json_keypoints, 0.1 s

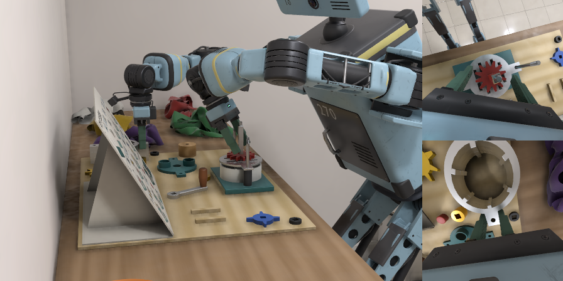R 615 -284 61, 0 0 -100, -20 -98 0, 26. L 417 22 114, -39 31 -87, 62 78 1, 85. Base. Camera 1023 1486 536, -33 -91 -25, -94 34 -1
{"right": {"points": [614.7, -284.4, 181.2, 619.1, -262.0, 61.2, 610.2, -306.8, 61.2]}, "left": {"points": [464.0, -16.2, 218.0, 450.0, 62.7, 114.4, 384.9, -19.5, 113.7]}, "base": [0.0, 0.0, 0.000]}

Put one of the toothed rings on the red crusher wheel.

{"right": {"points": [606.8, -270.7, 197.3, 609.6, -260.7, 77.4, 604.6, -280.1, 77.3]}, "left": {"points": [464.6, -12.0, 269.5, 450.2, 66.7, 165.8, 385.4, -15.7, 165.2]}, "base": [0.1, 0.2, 0.001]}
